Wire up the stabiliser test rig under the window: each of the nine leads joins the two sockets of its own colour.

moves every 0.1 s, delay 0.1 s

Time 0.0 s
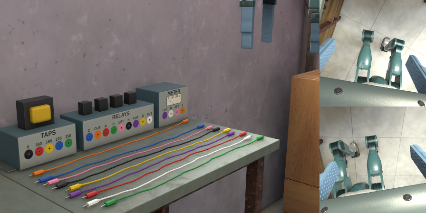C514 R602534537500600500549500587110e670492564 L547522466501600500549500587110e569480395

hold
B503500499
B511500496
B522501491
B533501487
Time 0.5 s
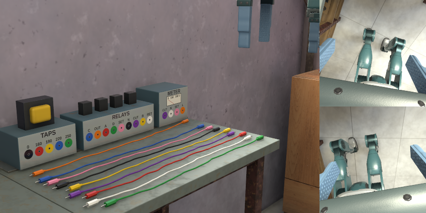C514 R599534540500600500550500586110e668492566 L544522469500600500550500586110e565480398

B542501483
B550501480
B557501477
B563501475
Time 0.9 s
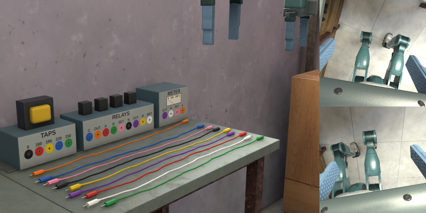C514 R586534553500600500555500583110e657492575 L527522486500600500555500583110e544480413

B567501473
B568501472
B568501473
B565501474
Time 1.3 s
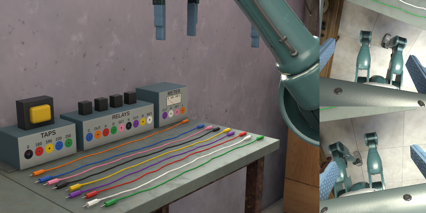C514 R570534573500600500562500579110e642492588 L505522511501600500562500579110e516480437

B561501475
B556501477
B550501480
B541501484
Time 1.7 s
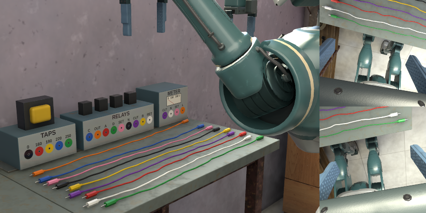C514 R557534591500600500567500574110e630492601 L488522533501600499567500574110e494480458

B531501487
B521501491
B510501496
hold
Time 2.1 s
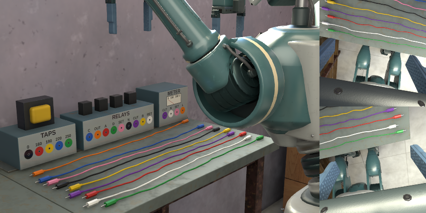C514 R552535598500600500569500572110e625492606 L481523542501600499569500572110e485480468

hold
hold
hold
hold
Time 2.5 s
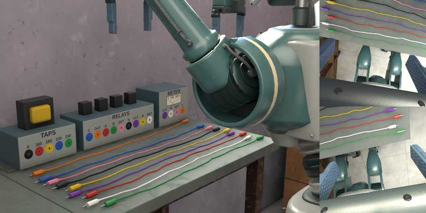C514 R552534597500600500569500572110e625492606 L482522542500600500569500572110e486480467

hold
R493506504502500502460 L493507499500496502460e494505498
R485513509504500504460 L484515498501491504460e489509495
R476520515505500506460 L474524496501486506460e488510493
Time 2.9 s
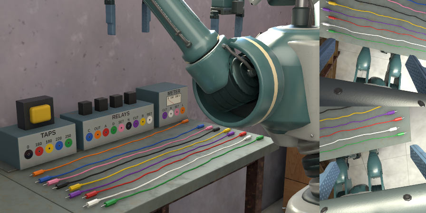C514 R549537599498600503569500572100e624492607 L479525541498600500564502576100e483482466

R471524518507500508460 L468529495501482508460e485514492
R467529521508500509460 L464533494501479510460e485515493
R464531522509500510460 L461536493502478511460e484517494
R463531523509500510460 L461537493502477511460e485517496
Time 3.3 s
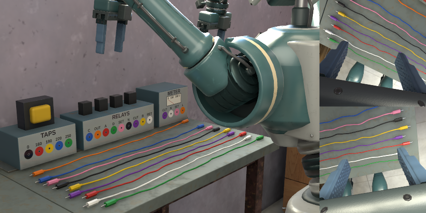C514 R536549608486598514569500572064e618494609 L464539539484599499539507592064e477489463

R462531523509500511460 L460537493502477511461e484519500
R462531523509500511460 L461536494502477511500e483522502
R463532523510500511460 L461536494502477511500e482524504
R464532522510500510463 L461536493501477511500e483526506
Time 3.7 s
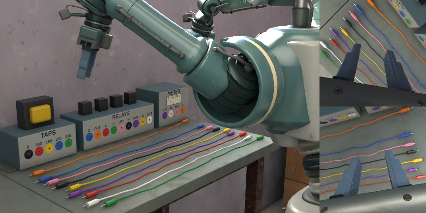C514 R520562618472592527569500572028e609498612 L447555536469595494504508600028e470498464

R466533522509500510500e477522511 L461537493501477511500e485524509
R470537520507500509500e479527512 L462541493502478511500e486527510
R475542516506500508500e481530512 L464545494502479511500e487528512
R483545510505500506500e484533512 L472552495502482509500e486533513
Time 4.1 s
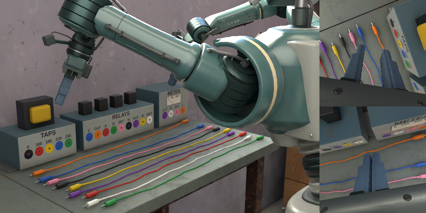C514 R508578626461584537569500573000e599508616 L430573533458589483470504595025e464509469

R490547506504500504500 L481556497501487506500e488533513
R496545503 L491555498501492504500e492527513
R499540501501500502500e493526506 L497548499500496502500e494525510
R500530501e498527507 L500536500500499501500e494525505
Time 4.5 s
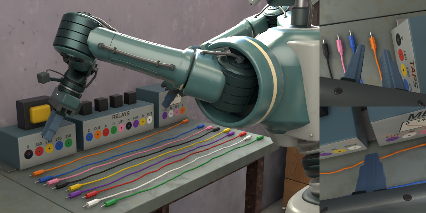C514 R505597628458581540568500573000e594520620 L425596532456587478457501590025e460522474

R500521501e499520505 L501526501500499501500
R500509500e499509502 L500513500
L500504500
hold
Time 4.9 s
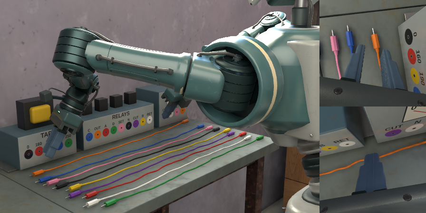C514 R505603628457581540568500573000e594525621 L425603533455586478456500590025e459527475

R500500500
R499501500
R497507501
R494513502
R493518504
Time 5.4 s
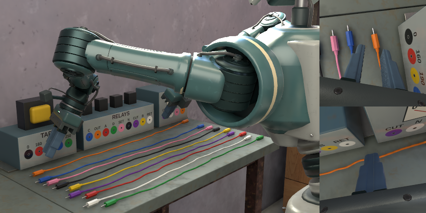C514 R504605628457581540568500573000e592527621 L425603532455586478456500590025e459527475

R492519505
R491519506
R491518507
R495514505
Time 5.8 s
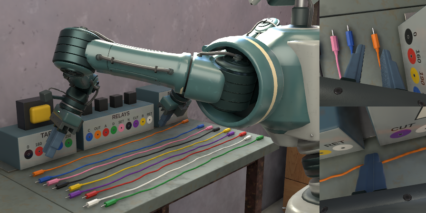C514 R500614631457581540568500573000e588532620 L425603533455586478456500590025e459527475

R499508501
R503503496
R507501493
R512501488
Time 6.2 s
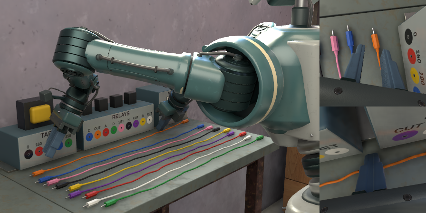C514 R501616630457581540568500573000e588533620 L425603533455586478456500590025e459527475

R516501484
R518501480
R519501479
R517501482
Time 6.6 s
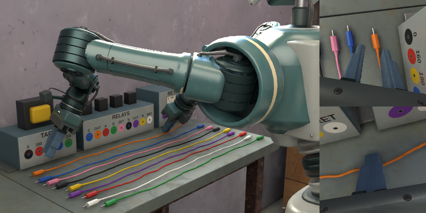C514 R507616623456580540568500573000e592533622 L425603533455586478456500590025e459527475

R513499487500501499500
R506488494499505499500e501488499
R502475501499509499523
R505474511498516499500
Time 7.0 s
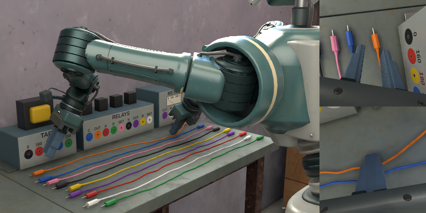C514 R511610619460581543573500568002e593529621 L425603533455586478456500590025e459527475

R511480519497523499500
R516488524497526499500
R518494525497526499500
R518497525497526499500
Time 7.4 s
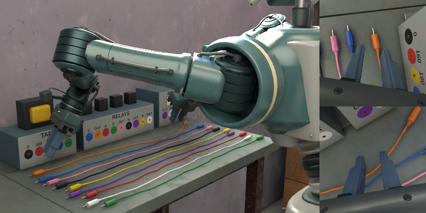C514 R516605627475583550590501543023e594527621 L425603533455586478456500590025e459527475

R518497525497527499500
R519497525497527498500
R518497524497525498500
R514498519498521499500
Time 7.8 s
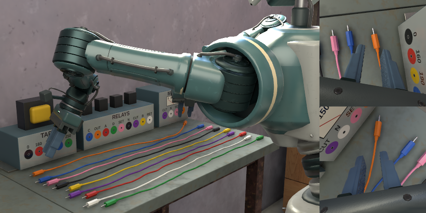C514 R524603638497586551600501504023e594528621 L425603533455586478456500590025e459527475

R510498514499515500500
R506499507499508500500
hold
R500500500
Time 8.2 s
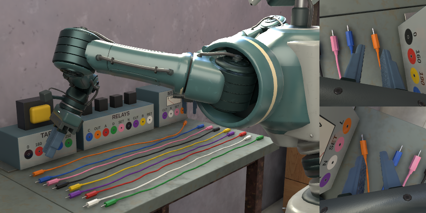C514 R528603643507587549599500485023e594528621 L425603533455586478456500590025e459527475

hold
R499501501500499500500 L500501500
R495504503500494500500 L497506501
R491509505501490500500 L493513501
R490515508501490500500 L492517500
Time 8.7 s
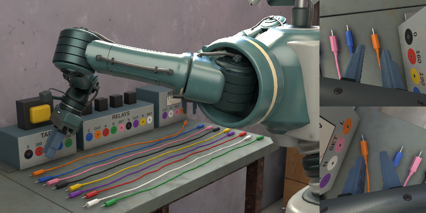C514 R527604644504587550600500491023e594529622 L424604533455586478456500590025e458528476

R491518510500491500500 L491518499
R495520511 L491518498500499500500
R498521511500498500500e496509500 L491518497
R499516509e495505499 L494514497
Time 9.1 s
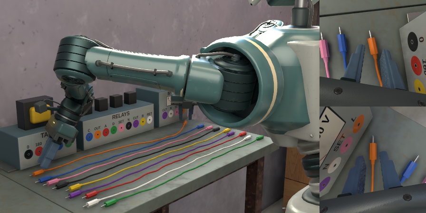C514 R524612648500587550600500501023e592533622 L421612532455587477455500589025e458533478

R500509505 L496508498
R500504502
R500501501
L500500500
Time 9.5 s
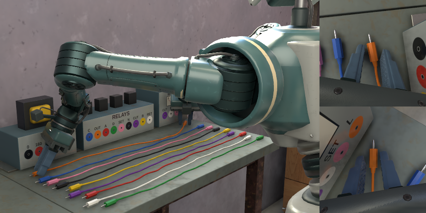C514 R524615650499587550600500502023e591534621 L419615531455587477455500589025e458534478

R500500500500500500477 L500500500500500500475
hold
hold
hold
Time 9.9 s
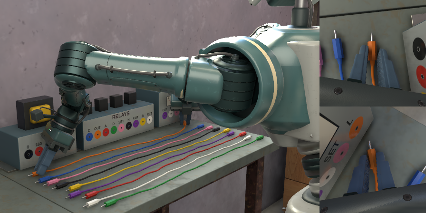C514 R524615650499587550600500502012e591534621 L419615531455587477455500589012e458534478

hold
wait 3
R501493497500499500500 L503490500500503500500
R503484494500497500500 L507478502500507500500
R505474491500495500500 L512467505501511500500
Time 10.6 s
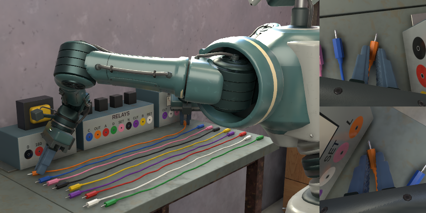C514 R524612649498586550600500504012e593532622 L420611532454586479459500591011e458531475

R506470490500493500500 L517464511500515500500
R506472493500489500500 L523472519500519500500
R506478497500485500500 L528484528500522500500
R506486500500484500500 L530493533500523500500
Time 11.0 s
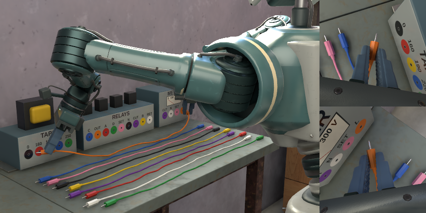C514 R526602646492587549599500516012e602526623 L428600538451587491481500598011e459525472

R506491503500483500500 L530497535500524500500e503494514
R505496504500483500500 L530499535500524500500e503495515
R505497505501483500500 L531500535500524500500e503498516
R505499506501483500500 L531500535500524500500e504498518
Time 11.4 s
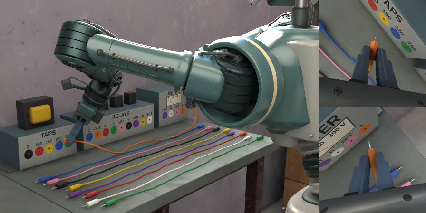C514 R529599647480587546592500540012e611526624 L441598552450586508516500599011e460523478

R504500506500483500500 L531500535500524500500
R504501506500484500500 L531499535500523500500
R503503507500484500500 L530501534500523499500
R501508507500486500500 L524506531500521499500
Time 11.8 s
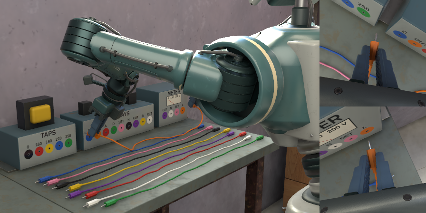C514 R531599649468587539577500564012e619527624 L457598569457587527553500585011e462523486

R499513507500488500500 L516512525500518500500
R497515505500493500500 L506517516500512500500
R496513504500497500500 L499517509500506500500
R497508502 L497511504
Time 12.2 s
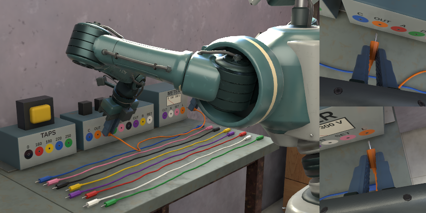C514 R530604652464587534569500572012e619530624 L461604576463587534568500574011e462527491

L498504501
hold
hold
hold
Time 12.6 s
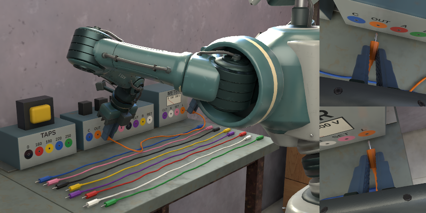C514 R529605652464587534569500573012e619531624 L460606577464587534568500573011e462528491

hold
R497501502 L497499502
R494502504 L494498505
R491502506 L492499508
R489501508 L490500510
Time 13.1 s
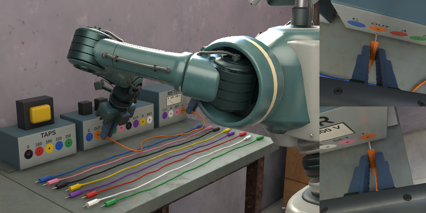C514 R527606654464587534569500573012e616531624 L458605579464587534568500573011e463528492

R487500511 L487500512
R485499513500499501500e484500500 L485499513
R488499510e488499500 L487499511
hold
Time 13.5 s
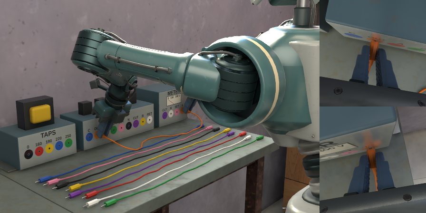C514 R525606656465588533569500573012e612531624 L455605582465588532568500573011e464529494

R492500506
hold
R492500506 L492499506
R496500502 L496499502
R500500499 L500499499
